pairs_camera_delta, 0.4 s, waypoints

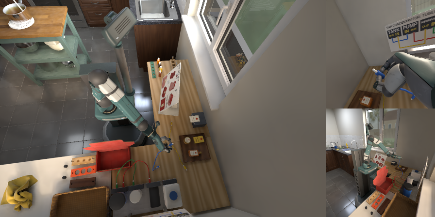R 57 238 955, 83 19 53, 7 89 -44, 2, tips 18 34 107, 19 57 107, 6 45 62. Base. Camera 2037, 6 -44 -89

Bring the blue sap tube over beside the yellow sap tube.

position x=-11 y=-63 z=+151 rotation rx=-0.9 ry=-13.6 rz=-8.6 grip=-2 thumb thumb_x=+1 thumb_y=+10 thumb_z=-4 index index_x=+2 index_y=-11 index_z=-7 middle middle_x=+0 middle_y=+0 middle_z=+0 | base forward=+0 left=+0 turn_left=+0.0
